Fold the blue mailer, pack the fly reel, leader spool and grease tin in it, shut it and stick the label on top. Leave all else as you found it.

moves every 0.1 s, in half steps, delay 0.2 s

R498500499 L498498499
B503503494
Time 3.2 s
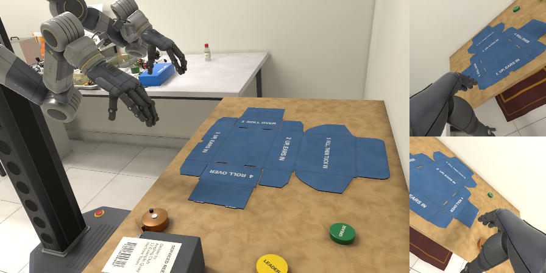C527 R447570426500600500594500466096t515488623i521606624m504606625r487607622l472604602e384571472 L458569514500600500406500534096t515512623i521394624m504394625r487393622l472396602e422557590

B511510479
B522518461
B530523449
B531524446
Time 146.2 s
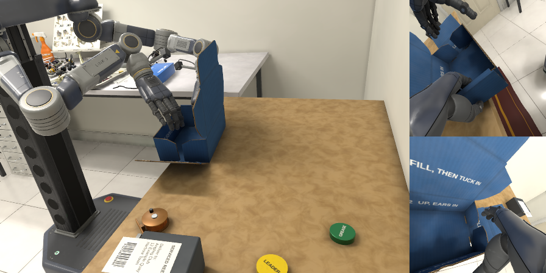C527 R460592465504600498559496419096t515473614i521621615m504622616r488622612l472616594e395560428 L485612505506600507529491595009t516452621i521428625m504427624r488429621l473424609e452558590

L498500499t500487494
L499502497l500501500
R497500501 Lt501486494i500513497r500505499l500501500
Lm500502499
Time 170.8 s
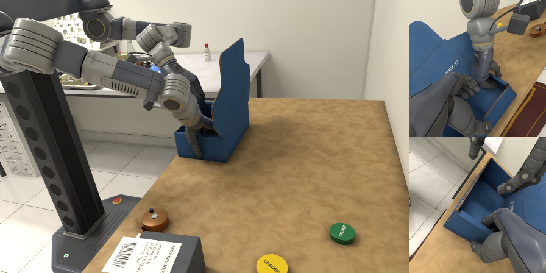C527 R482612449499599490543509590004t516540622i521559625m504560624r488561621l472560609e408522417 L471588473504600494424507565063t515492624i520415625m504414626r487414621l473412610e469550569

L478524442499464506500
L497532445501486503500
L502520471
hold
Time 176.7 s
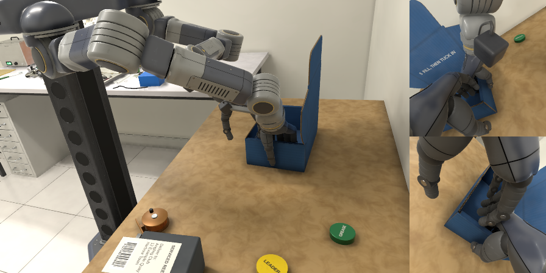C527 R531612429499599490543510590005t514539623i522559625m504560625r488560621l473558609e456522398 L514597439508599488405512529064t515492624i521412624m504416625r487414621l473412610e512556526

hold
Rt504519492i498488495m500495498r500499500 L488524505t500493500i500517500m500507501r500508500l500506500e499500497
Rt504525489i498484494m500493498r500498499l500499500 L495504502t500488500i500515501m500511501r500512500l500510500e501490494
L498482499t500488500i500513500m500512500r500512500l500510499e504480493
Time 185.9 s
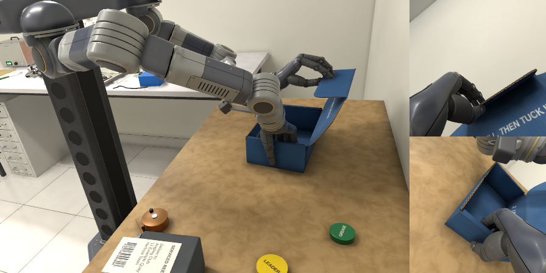C527 R531612429499600490543509590004t516540623i522558625m504559625r488558621l473557609e456522398 L570568449586523454480597511000t515461624i522449625m504448625r488449622l472446608e507574553

hold
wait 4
L496502500
L486484504504500509500
L476464510509500517500
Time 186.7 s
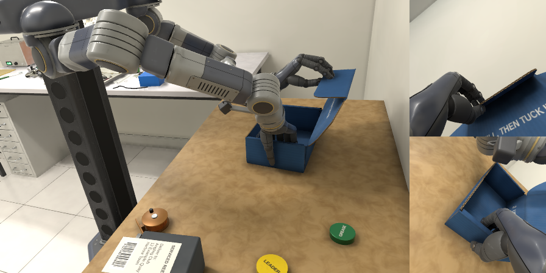C527 R531612429499599490543509590004t516540623i522558625m504559625r488558621l473557609e456522398 L570568449586523454480597511000t515461624i522448625m504447625r487449621l472446608e507574552

L469452515509500521500e508486527
L468452516511500522500e512476523
L473456515513500526500e514470515
L478464511513500526500e517466507
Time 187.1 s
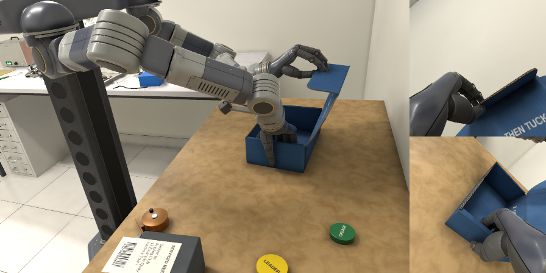C527 R531612429499599490543509590004t516540623i522559625m504559625r488558621l473557609e456522398 L566562451583533456471594516000t515461624i522449624m504448625r487449621l472446608e507573557

L485480506507500516500
L494492503
L499498502499500502500
hold
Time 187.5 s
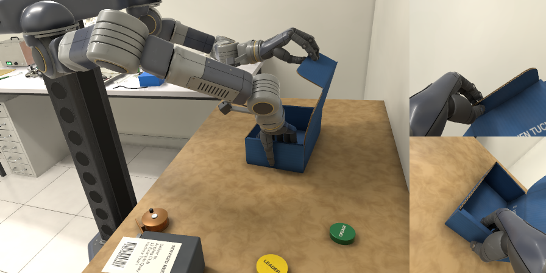C527 R530612429499599490543509590004t516540623i522559625m504559625r488558621l473557609e456522398 L561555453577549459457587524000t515461624i522449624m504448625r487448621l472446608e510567559

hold
Lt502478491i499506498m500506498r501504498
Lt501492497i500502499m500502499r501502499
Lt500501500i500499500m500499500r500499500l500499500
Lt500502500i500498500m500498500r500498500l500498500
Lt500503500i500497500m500497500r500497500l500496500
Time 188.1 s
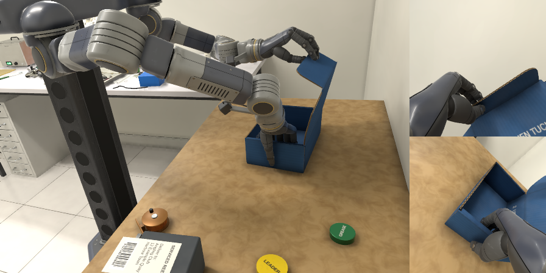C527 R531612429499599490543509590004t516540623i522559625m504559625r488558621l473557609e456522398 L561555453576550459456587524000t515461624i521448625m504448626r487448621l472446608e510567559

Rt504526488i498482492r501500501l500499500 Lt500504500i500496500m500496500r500496500l500495500
Lt500508500i500490501m500489500r500493499l500490501
Lr500492500
Rr500498500 Lt500504500r501492500l500494500
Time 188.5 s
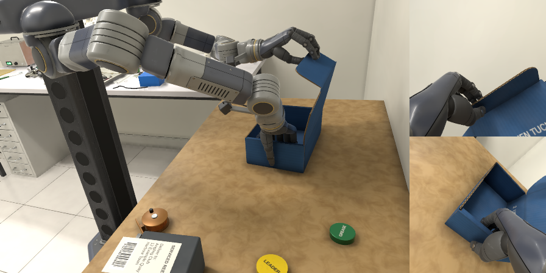C527 R531612429499600490543509590004t516540623i522559625m504559625r488558621l473556609e456522398 L561555453576550459456587523005t515465624i522445625m504445626r487445621l472442608e510567559

Lm500498500
Ll500499500
hold
Rt504526487m500495498r500497499 Li499499500
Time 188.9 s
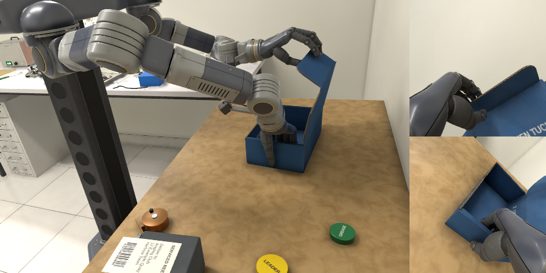C527 R531612429499599490543509590004t516540623i521559625m504559625r488558622l473556609e456522398 L561555453576550459456587523021t515471624i522436626m504435626r487435621l472434609e510567559

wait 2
Le494516494
Le477544487
Le465562480
Le459564475
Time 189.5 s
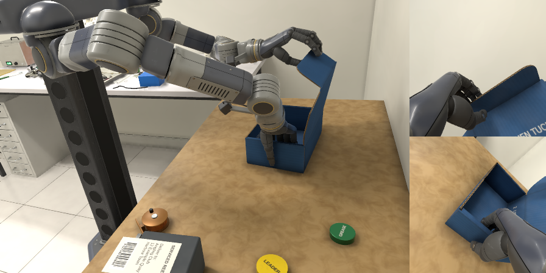C527 R531612429499599490543509590004t516540623i521559625m504559625r488558622l473556609e456522398 L561555454576550459456587523021t515471624i521435626m504435626r488435621l472433609e510568559

Le456560473
L497498501e455554470
Le456550468
Le457544466
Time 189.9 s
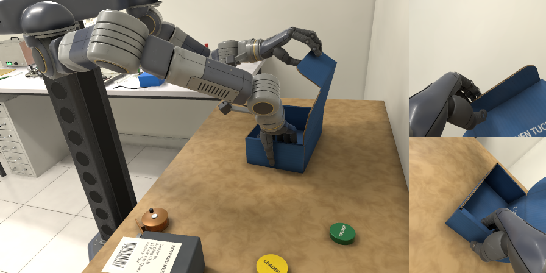C527 R531612429499600490543509590004t516540623i521559625m504559625r488558622l473556609e456522398 L561555453576550459456587524021t515471624i521435626m504435626r488435621l472433609e501581554

Le458538465
Le458534465
Le458530465
Le460524466
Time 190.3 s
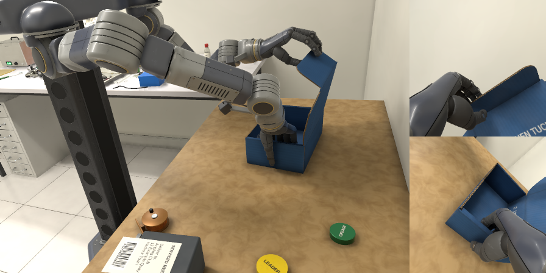C527 R531612429499599490543509590004t516540623i521559625m504559625r488558622l473556609e456522398 L561555453576550459456587524021t515471624i521435626m504435626r488435621l472433609e492591547

L492496507t500501500i500499500m500499500r500499500l500499500e470518476
L479488513e482512492
L466476520
L457470524l500499500
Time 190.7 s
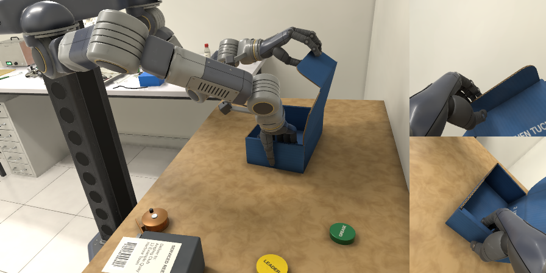C527 R531612429499600490543509590004t516540623i521559625m504559625r488558622l473556609e456522398 L561555454576550459456587524021t515471624i521435626m504435626r488435621l472433609e483597541

L449480542507508504500
L438498573516520512500
L435514594522530515500
L440522597525536517500e473506588
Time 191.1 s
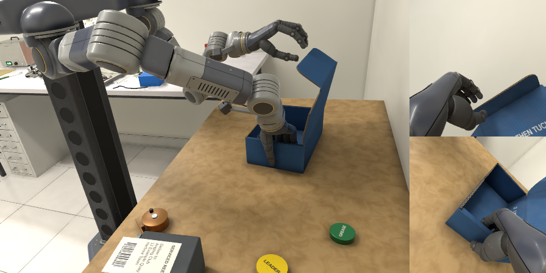C527 R531612429499600490543509590004t516540623i521559625m504559625r488558622l473556609e456522398 L553550458576550458456586524023t515472624i521434626m504434626r488434621l472432609e480599543

L450528593525538517500e481496586
R495500502500498500500 L465534590527538517500
R492500502500494500500 L480538588527538517500
R487498502500492500500 L502546586530542519500
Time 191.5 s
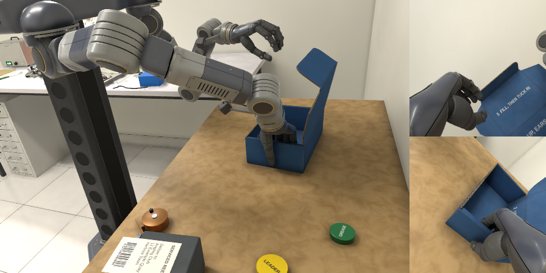C527 R531612429499599490543509590004t516540623i521559625m504559625r488557622l473556609e456522398 L539555480557567452456574551023t515472624i521434626m504434626r488434621l472432609e474600560

R483498502500490500500 L521556588536546522500
R483498502500490500500t502525488i499480492r500497499l500499500 L532564589535550524500
R485498503500490500500 L533568588535548524500
R487498502500492500500 L532572582532546520500
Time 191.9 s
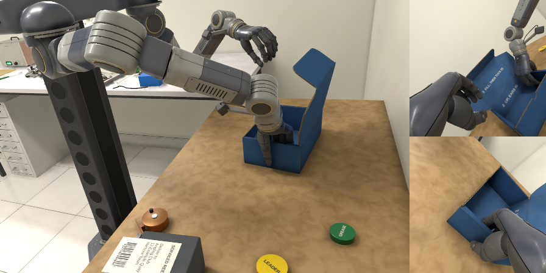C527 R528612429500600490538509592004t517540623i521560625m504558625r488556622l473556609e455522397 L538566498532584456467554578023t515472624i521434626m504434626r488434621l472432609e476594576

R490498501500494500500 L529572574529542518500e545446530
R493498501 L519548548520528514500e531458522
L507518520e515478511
hold
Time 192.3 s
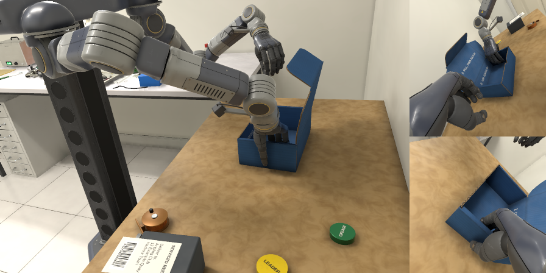C527 R526612429500600490533509594004t517540623i524559626m504558625r488556622l473555609e454522396 L544582516505595471491530595023t515472624i521434626m504434626r488434621l472432609e485583585

hold
hold
hold
hold
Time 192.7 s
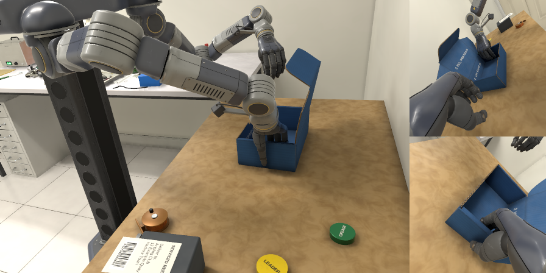C527 R526612430500600490532509594004t517540623i524559626m504558625r488556622l473555609e454521396 L545585519501597474495526596023t515472624i521434626m504434626r488434621l472432609e487581586

L499498497
hold
Ri496480491m500496499
hold
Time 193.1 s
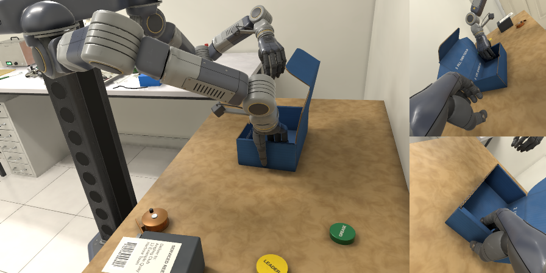C527 R526612430500600490532509594004t517540623i524559625m504558625r488556622l473555609e454522396 L545585519501597474495526596023t515472624i521434626m504434626r488434621l472432609e487581586

hold
Rt501516493i499488495m500498499r500498499
Rt501503499i501498499m500500499r500499500
Rt501499500i501501500m500501500r500501500l500501500
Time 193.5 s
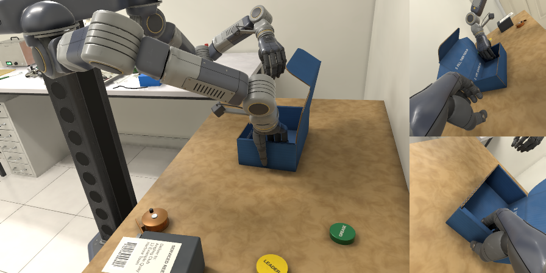C527 R526612430500600490532509594004t516540623i521559625m504559625r488557622l473555609e454522396 L545585519501597474495526596023t515472624i521434626m504434626r488434621l472432609e487581586

Rt500498500i501502500m500503500r500503500l500503500
Rt500497500i501503500m500504500r500504500l500505500
Rt500493500i500506500m500506500r500508500l499509500
Rt499484500i500514499m500513500r500511500l500513501
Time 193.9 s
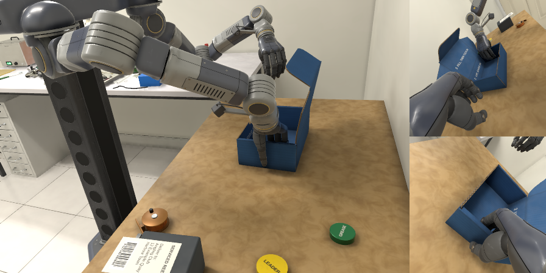C527 R526612430500600490532509594009t517537623i522562626m504561625r488559622l473557609e454522396 L545585519501597474495526596023t515472624i521434626m504434626r488434621l472432609e487581586

Rt499477501i499520500m500518501r500521500l499519501
Rt499473501i499524500m500522501r500526500l500525500
Rt500477501i499521500m500523500r500522500l499525497
Rt500484500r500516499l501516496
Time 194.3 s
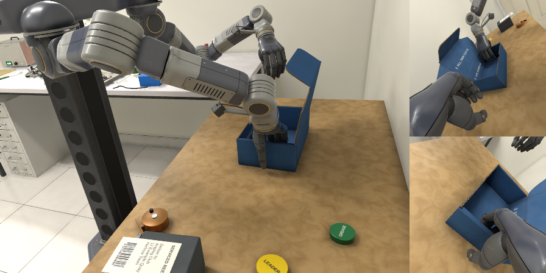C527 R526612430500600490532509594045t516518624i522579625m504577626r488576622l472575610e454521396 L545585519501597474495526596023t515472624i521434626m504434626r488434621l472432609e487581586

Rm500508499l501508497
hold
Rr500501500
hold
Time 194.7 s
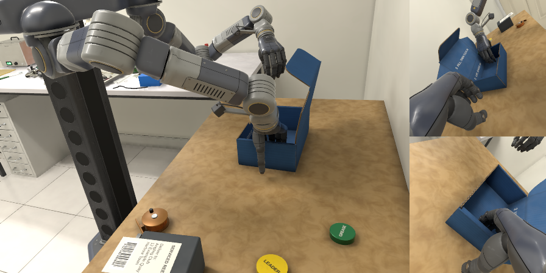C527 R526612430500600490532509594083t515498625i521596625m504596625r487597621l472596606e454521396 L545585519501597474495526596023t515472624i521434626m504434626r488434621l472432609e487581586

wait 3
R497500501
Re493526489
Re486544480
Re483548481
Re486550485 Le503502499
Re487556490
